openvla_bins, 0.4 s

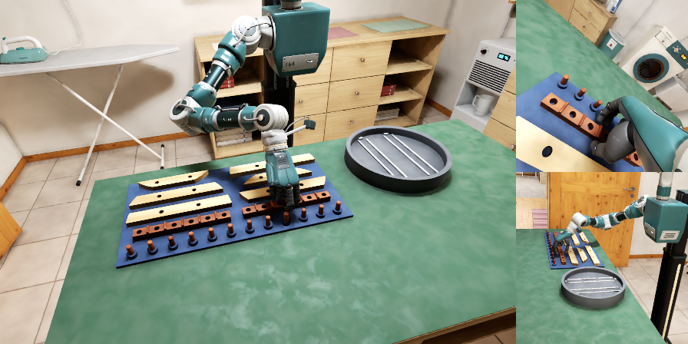R 79 74 801, 4 79 61, 24 59 -77, 34, tips 15 22 124, 23 71 125, 6 71 125, -10 40 66, -22 39 60. Base. Camera 586, -4 -79 -61

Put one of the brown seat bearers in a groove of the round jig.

128 130 130 128 128 128 90 128 128 128 128 128 128 128 128 128 128 128 128 128 128 128 128 128 128
